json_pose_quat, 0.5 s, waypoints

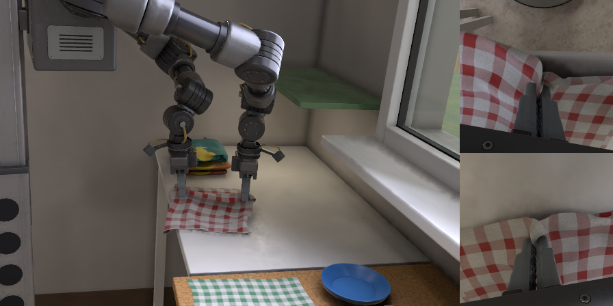R 507 -126 788, 0 0 -100, -36 -93 0, 4. L 342 -62 787, 9 -4 -99, 36 93 -1, 3. Base. Camera -91 -1375 1386, 38 87 -32, 93 -37 8
{"right": {"position": [0.507, -0.126, 0.788], "rotation": [0.001, -0.983, 0.183, 0.000], "gripper": 0.004}, "left": {"position": [0.342, -0.062, 0.787], "rotation": [0.051, 0.185, 0.981, -0.013], "gripper": 0.003}, "base": [0.000, 0.000, 0.000]}

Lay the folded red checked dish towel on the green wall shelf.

{"right": {"position": [0.511, -0.125, 0.823], "rotation": [-0.003, -0.979, 0.204, 0.000], "gripper": 0.000}, "left": {"position": [0.348, -0.053, 0.823], "rotation": [0.051, 0.204, 0.978, -0.012], "gripper": 0.000}, "base": [0.000, 0.000, -0.001]}
